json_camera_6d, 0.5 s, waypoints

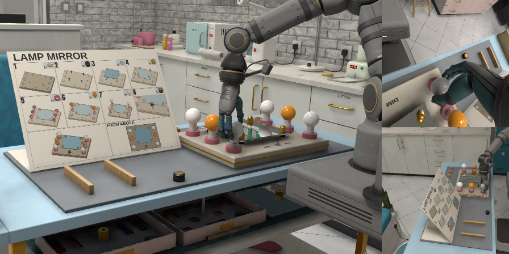R 110 2 1215, 22 78 59, -52 60 -61, 48, tips 13 9 105, 20 70 106, 5 70 105. Base. Camera 1234, 4 -97 -24
{"arm": {"position": [0.110, 0.002, 1.215], "rotation": [0.826, 0.170, -0.538, -0.519, 0.603, -0.606], "gripper": 0.048, "thumb": [0.013, 0.009, 0.105], "index": [0.020, 0.070, 0.106], "middle": [0.005, 0.070, 0.105]}, "base": [0.000, 0.000, 0.000]}

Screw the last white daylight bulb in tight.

{"arm": {"position": [0.113, 0.002, 1.216], "rotation": [0.786, -0.116, 0.607, 0.528, 0.637, -0.562], "gripper": 0.049, "thumb": [0.013, 0.009, 0.105], "index": [0.020, 0.070, 0.106], "middle": [0.005, 0.070, 0.105]}, "base": [0.000, 0.000, 0.000]}
